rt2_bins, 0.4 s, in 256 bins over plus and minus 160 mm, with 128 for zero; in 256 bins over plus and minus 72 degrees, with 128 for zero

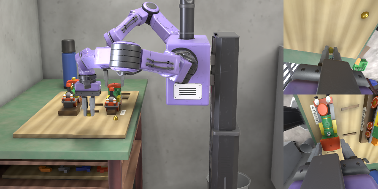R 383 -118 132, 1 -1 -100, 100 4 1, 64. L 429 204 85, 0 1 -100, -100 -3 0, 17. Base. Camera 50 1684 526, 11 -96 -24, -99 -11 -2

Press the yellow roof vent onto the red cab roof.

0 132 124 146 128 128 128 82 119 66 162 128 128 128 255 128 128 128
